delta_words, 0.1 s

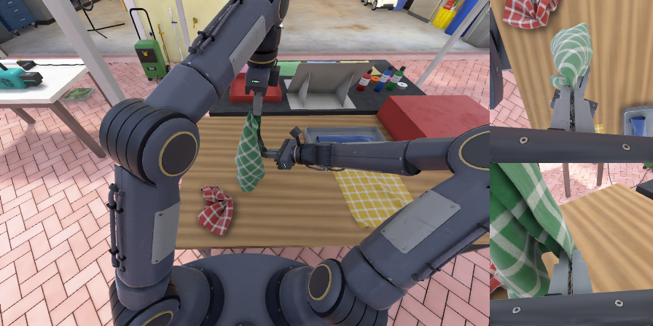R 73 514 453, -78 45 43, 47 -2 88, 2. L 35 298 423, 0 100 -1, 22 1 98, 2. Base. Head 0 52. Camera 693, 0 78 62, 100 0 0

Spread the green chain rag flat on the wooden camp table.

R right 15 up 9 near 6 tipnear 2 ccw 3 tipright 6 close 1 L left 11 down 1 near 2 cw 7 close 2 B500500500
